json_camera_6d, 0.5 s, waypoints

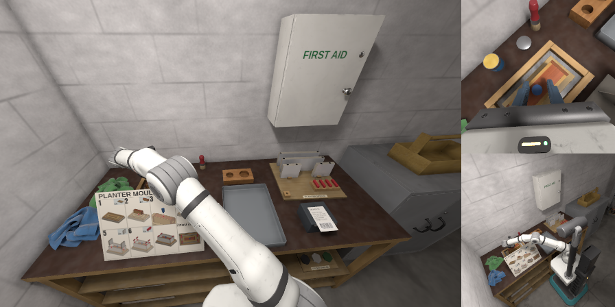R -358 109 797, 32 42 85, 81 36 -47, 36. Base. Head -5 36. Camera 704, 0 -81 -59
{"arm": {"position": [-0.358, 0.109, 0.797], "rotation": [0.501, -0.836, 0.223, 0.805, 0.356, -0.475], "gripper": 0.036}, "base": [0.000, 0.000, 0.000], "head": [-0.086, 0.627]}

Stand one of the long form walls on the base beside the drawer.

{"arm": {"position": [-0.167, 0.048, 0.822], "rotation": [0.630, -0.776, 0.031, 0.612, 0.472, -0.635], "gripper": 0.033}, "base": [0.000, 0.000, 0.000], "head": [-0.085, 0.627]}
